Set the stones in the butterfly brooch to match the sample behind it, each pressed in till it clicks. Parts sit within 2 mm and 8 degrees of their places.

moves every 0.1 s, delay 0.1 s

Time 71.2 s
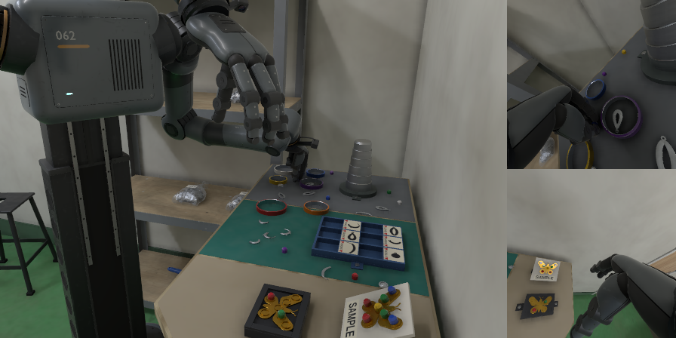C519 R499527372500600501564500423096t517487622i529606623m506607625r482607621e398489362 L537606532495600506456503410004t517463623i525441624m506444624r487459564e445565542

Lt500504500i500496500m500496500
Lt500504500i500497500m500496500r500500501
Li500500501
Li500502500
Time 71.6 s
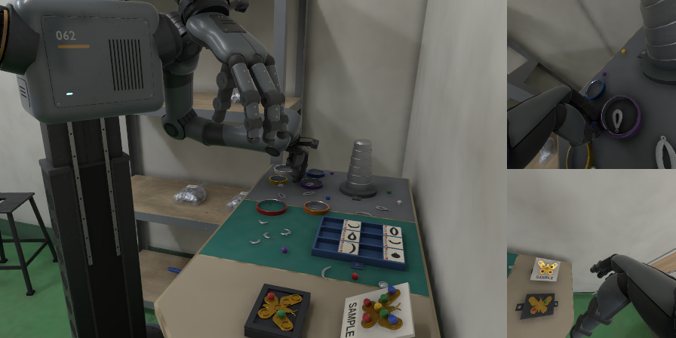C519 R499527372500600501564500423096t517487622i529606623m506607625r482607621e398489362 L537606532495600506456503410012t517467623i525437624m506440624r487459564e445565542

L500498500
L500496500
L500491500i500499500r500500501
L499486501500499500500r500500502
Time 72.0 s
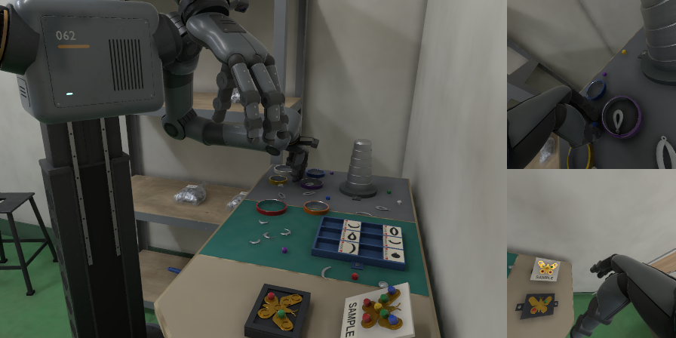C519 R499527372500600501564500423096t517487622i529606623m506607625r482607621e398489362 L537605532495600506456503410013t516468623i525439624m506438624r487459565e445565542

L498483502499497499500t500504500i500496500m500496500
L497482503497495497500e498499501
L497484504496495497500t500506500i500495500m500495501e496498503
L497488504497495497500t500506500i501494500m500494500e497497504
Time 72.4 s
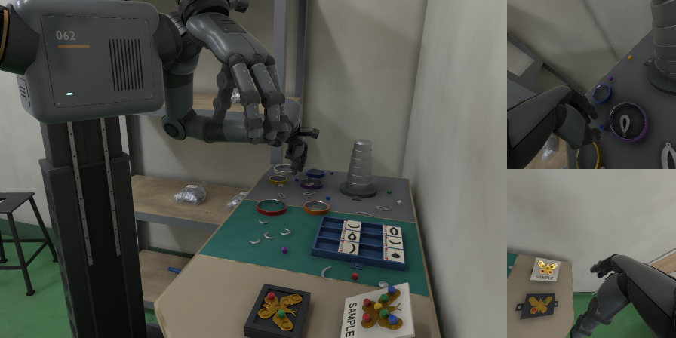C519 R499527372500600501564500423096t517487622i529606623m506607625r482607621e398489362 L536598533498600503461501408020t516471623i525435624m506435624r487459567e444564543

L498493503498496498500m500495500e498497504
L499497501m500497500
hold
L500500500
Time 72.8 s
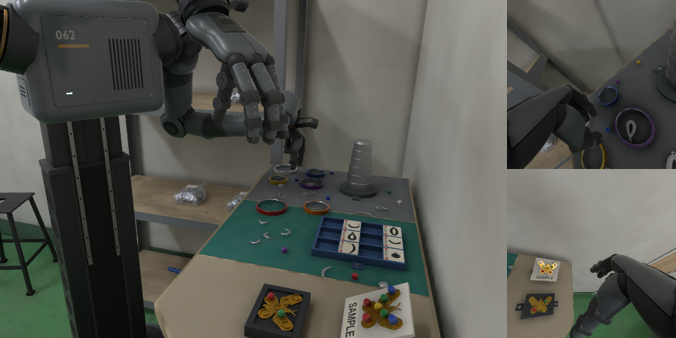C519 R499527373500600501564500423096t517487622i529606623m506607625r482607621e398489362 L535595534500600500465500406030t516476623i526430624m506430624r487459567e444563544

hold
Lt500502500i500498501m500501500
Lt500509502i501489503m500508496
Lt500522502i502477502m500519480
Lt501527500i503474500m500525462
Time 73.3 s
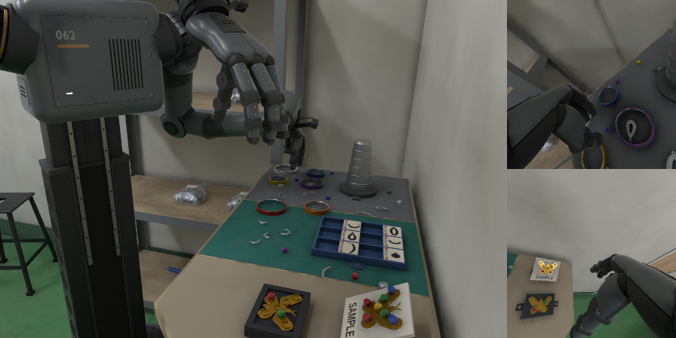C519 R499527373500600501564500423096t517487622i529606623m506607625r482607621e398489362 L536595534500600500465500406037t516482625i526422627m506435622r487459567e444563544

Lt501527497i502477497m500517460
Lm500505476
Lm500502490
Lm500500495
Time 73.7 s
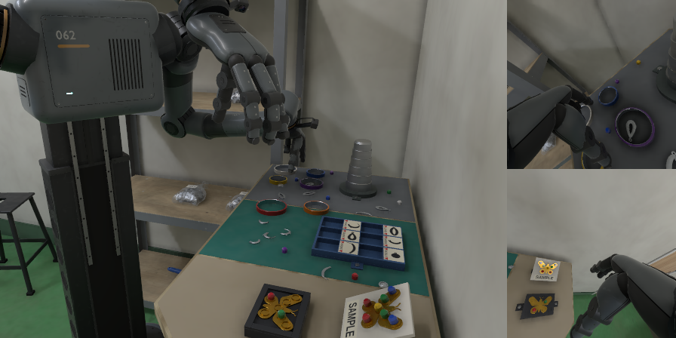C519 R499527372500600501564500423096t517487622i529606623m506607625r482607621e398489362 L536595534500600500465500406069t517512622i529397625m506455580r487459567e444563544

hold
Lt500491502i500505501m500500497
Lt500485502i499510500
Lt500486502i499510500
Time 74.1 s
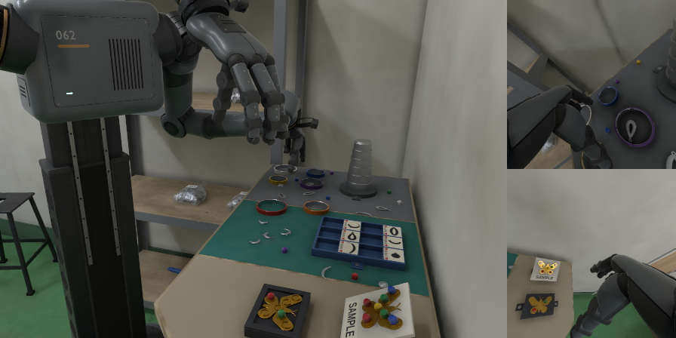C519 R499527372500600501564500423096t517487622i529606623m506607625r482607621e398489362 L536595534500600500465500406068t517512622i529399625m506456575r487459567e444563544

Li500507499
Li500508493
Lt499499496i499511487
Lt500494492i500511485
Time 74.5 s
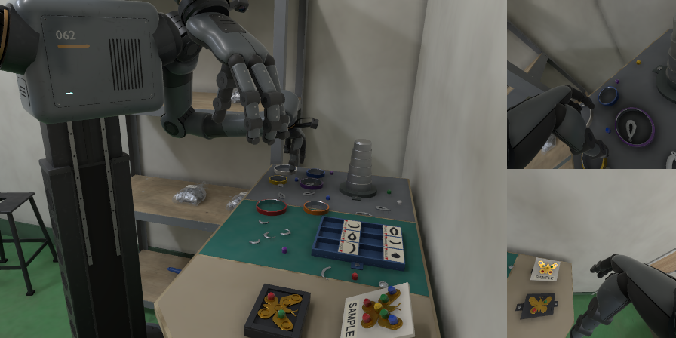C519 R499527372500600501564500423096t517487622i529606623m506607625r482607621e398489362 L536595534500600500465500406046t517497625i527412624m506456575r487459567e444563544

Lt500489485i499509490
Lt500489486i499510496
Lt500491491i499510499
Lt500491497i500505500
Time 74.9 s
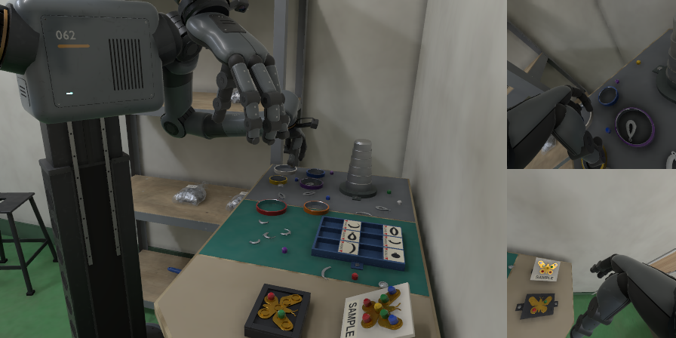C519 R499527372500600501564500423096t517487622i529606623m506607625r482607621e398489362 L536595534500600500465500406028t517486611i526426609m506456575r487459567e444563544

Lt500490499i499505500
Lt500499499i500501499
Li500502499m500500498r500500498
Lt500500499i500502500m500499500r500501500
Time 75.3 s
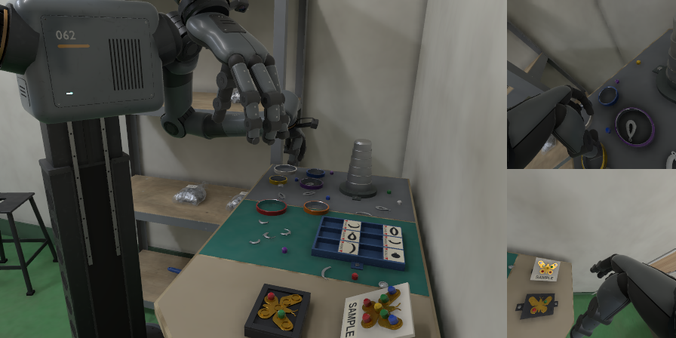C519 R499527372500600501564500423096t517487622i529606623m506607625r482607621e398489362 L536595534500600500465500406015t517476608i526433609m506456575r487459567e444563544

Lt500497500m500500501r500500501
Lt500496500m500500501r500500501
Lt500496500
Lt500499500i500501500
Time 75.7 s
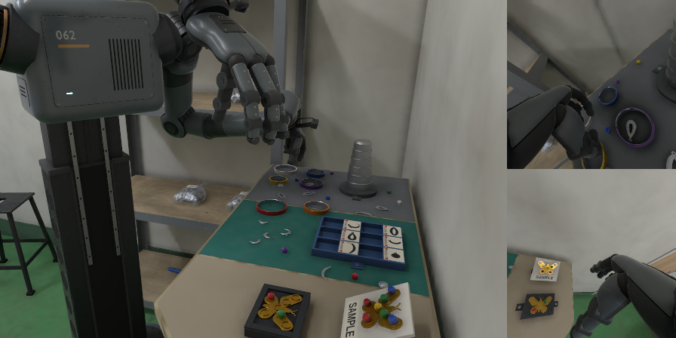C519 R499527372500600501564500423096t517487622i529606623m506607625r482607621e398489362 L536595534500600500465500406014t517476607i526435609m506456575r487460567e444563544

Li500502499m500500498r500500498
L500499500t500499500i500501500m500501500r500501500
L500498500i500501500m500500499r500500499
L500501500500498500500i500499500m500500501r500500501
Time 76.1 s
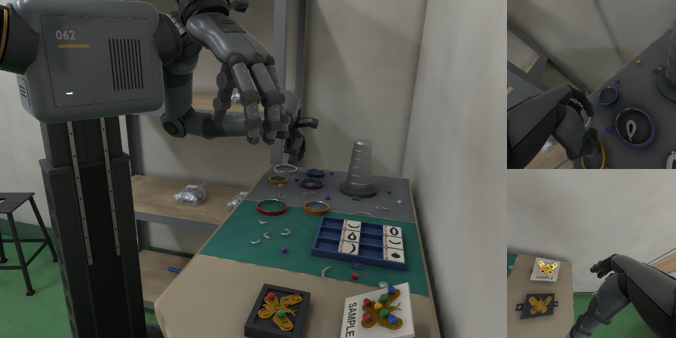C519 R499527372500600501564500423096t517487622i529606623m506607625r482607621e398489362 L536595534500600500465500406011t517474607i525437609m506457574r487460566e444563544

L499509501500495500500t500498500i500499500
L499516502500494500500t500499500e500501498
L500520502500495500500e501497506
L500519502500497500500e502496508
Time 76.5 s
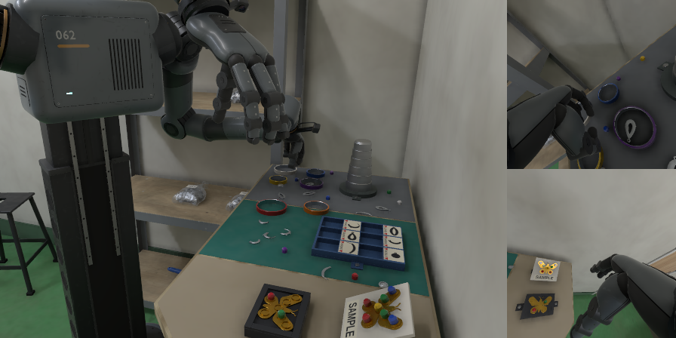C519 R499527372500600501564500423096t517487622i529606623m506607625r482607621e398489362 L535599535500600500471500404010t517472607i526436609m506456575r487460567e444564543

L499514501500498500500e500498504
L499508500
L500504500
L500502500
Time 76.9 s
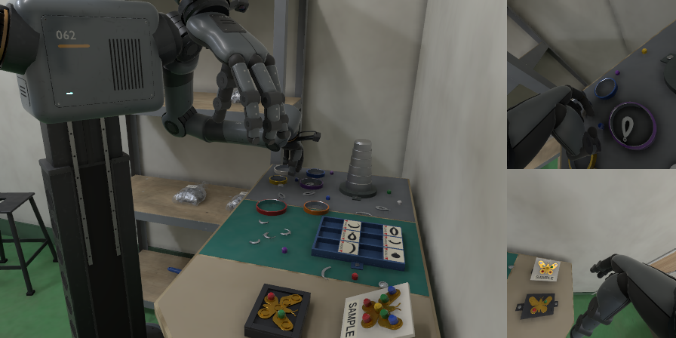C519 R499527373500600501564500423096t517487622i529606623m506607625r482607621e398489362 L535605535500600500474500404009t518472607i526436609m506456575r487460567e445563545

L500501500
hold
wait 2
L501501499
L502502497
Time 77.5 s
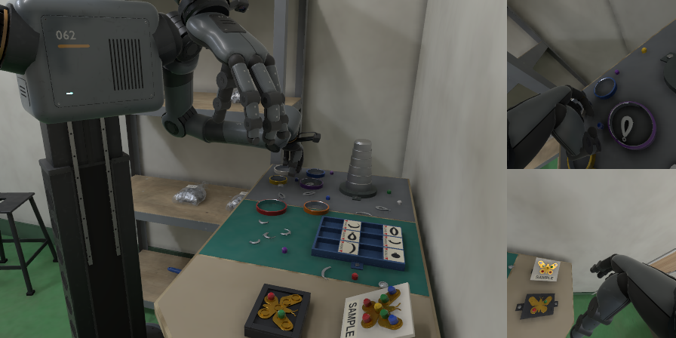C519 R499527373500600501564500423096t517487622i529606623m506607625r482607621e398489362 L535605535500600500473500404009t518472607i526436609m506456575r487460567e445563545

L502504497
L501506499
L500508500
L500509500
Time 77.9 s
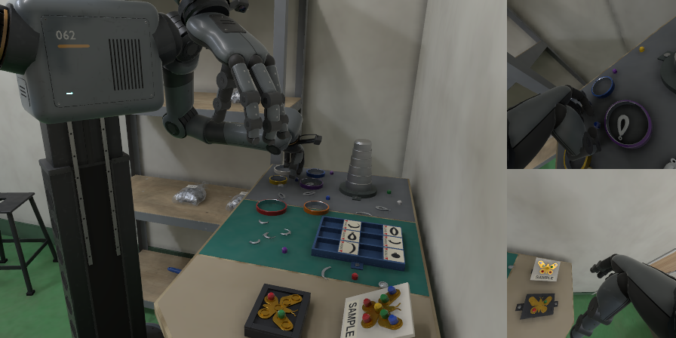C519 R499527372500600501564500423096t517487622i529606623m506607625r482607621e398489362 L536607534500600500474500404009t518472607i526436609m506456575r487460567e445564544

L500509500
L500507500
L499504500
L499502500
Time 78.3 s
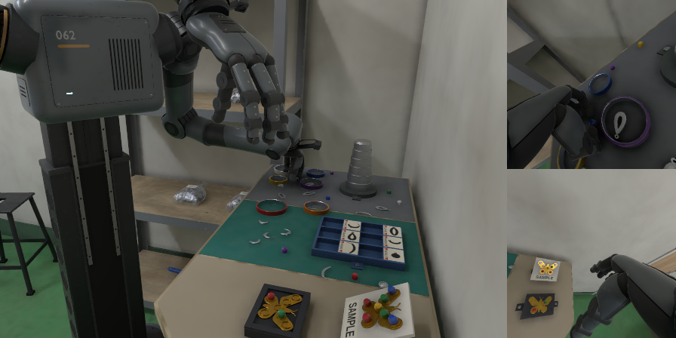C519 R499527372500600501564500423096t517487622i529606623m506607625r482607621e398489362 L536611534500600500473500404009t518472607i526436609m506456575r487460567e445564543

hold
L500502500500500500500
hold
Lt499500501
Li500499501
hold
Lt500498501i500502501
Lt500496500i500505500
hold
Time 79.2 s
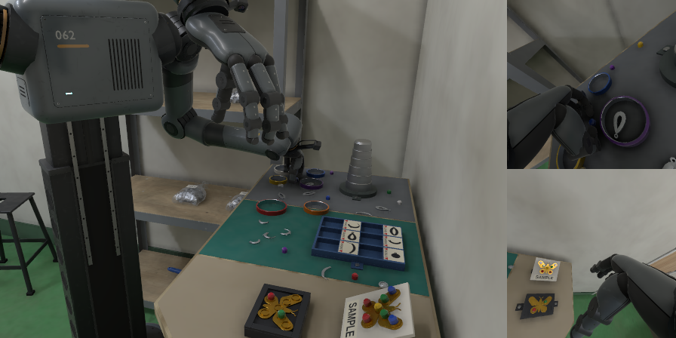C519 R499527372500600501564500423096t517487622i529606623m506607625r482607621e398489362 L536611534500600500473500404009t517471608i526436609m506456575r487460567e445564543

Li500505500
Li500505500
hold
Lt500498500i500505500
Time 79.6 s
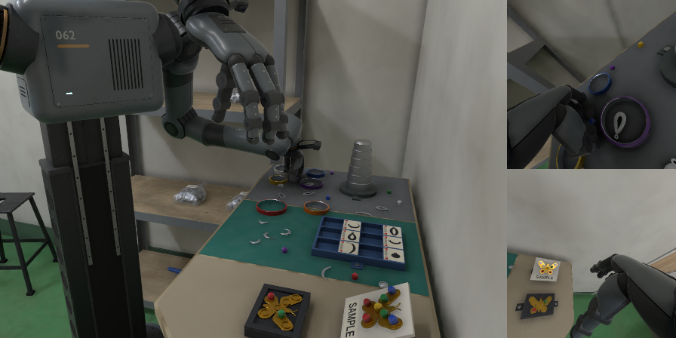C519 R499527373500600501564500423096t517487622i529606623m506607625r482607621e398489362 L536611534500600500473500404002t517468607i525442609m506456575r487460567e445564543

Lt500502500i500500501
Lt500499500i500502499m500500499
Lt501497499i500503498m500500497r500500497
L499501500t501494498i500505497
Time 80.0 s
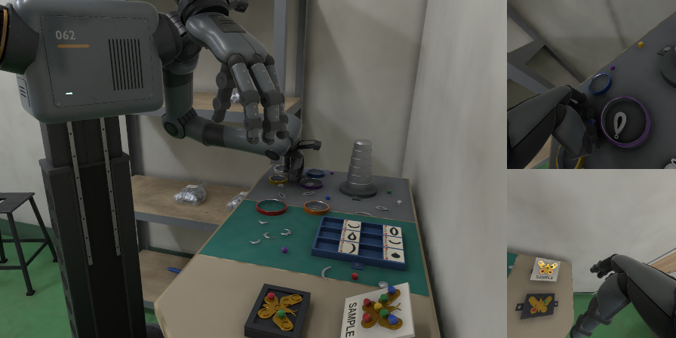C519 R499527373500600501564500423096t517487622i529606623m506607625r482607621e398489362 L536611534500600500473500404002t517468607i525443609m506456574r487460567e445564543

L499497500t501495498m500500497r500500497
L500492499t501494498i500505498m500500497r500500497
L502486492500502500500m500500497r500500497
L504482483500505500500m500500497r500500497
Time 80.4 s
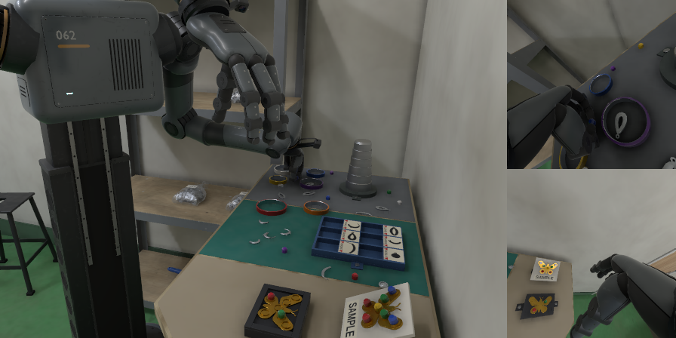C519 R499527373500600501564500423096t517487622i529606623m506607625r482607621e398489362 L536608533500600500472500404000t517466607i525444608m506456570r487460562e445564543

L507482472500509500500i500506498m500500497r500500497e513501501
L509484463500512500500e517502500
L510487455500515500500m500500497r500499498e520505496
L510489451500516500500e522506492
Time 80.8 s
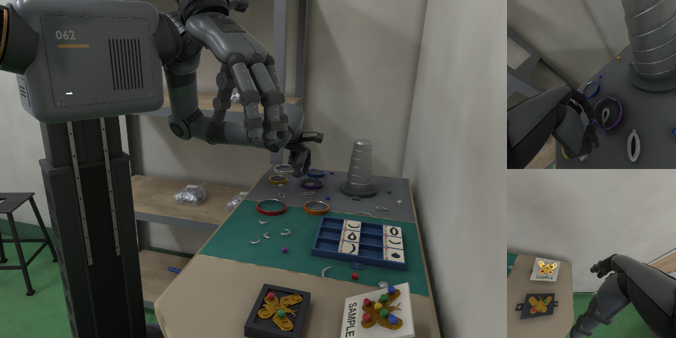C519 R499527372500600501564500423096t517487622i529606623m506607625r482607621e398489362 L539601520500600500459500409000t517466607i525444609m506456567r487460559e450565543

L509491448500517500500e524506490
L508492447500517500500m500499498r500499499e524505489
L507494447499517500500e524505487
L506495447499517501500e523504485
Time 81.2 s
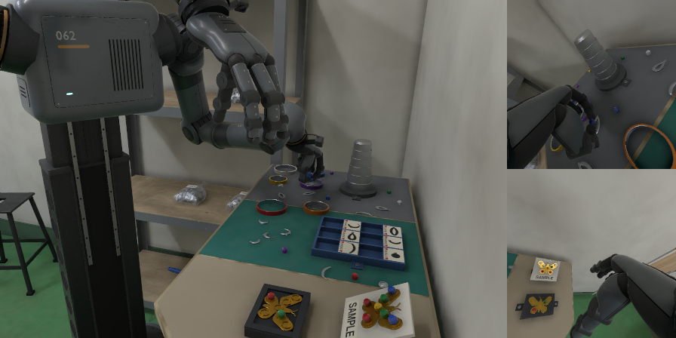C519 R499527372500600501564500423096t517487622i529606623m506607625r482607621e398489362 L542597495500600501435501424000t517466607i525444609m506455564r487458557e462568537

L505495447499518501500e523504484
L503496447499518500500e522503484
L501497447499518500500
L500497447499518500500
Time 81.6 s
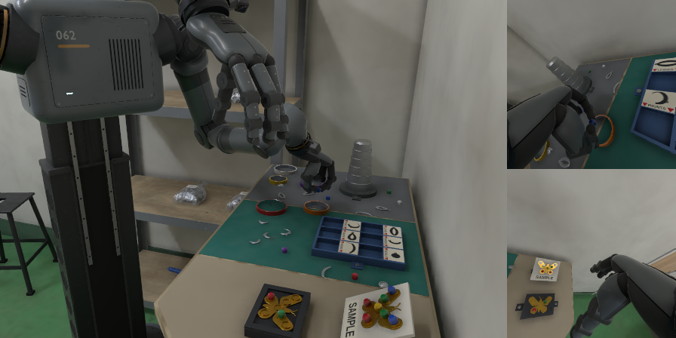C519 R499527372500600501564500423096t517487622i529606623m506607625r482607621e398489362 L543596475500600501419500441000t517466607i525444609m506455563r487458557e470569532

L498497447499519500500
L497498447500519500500
L496498448500518500500
L494498449499518500500e518499479
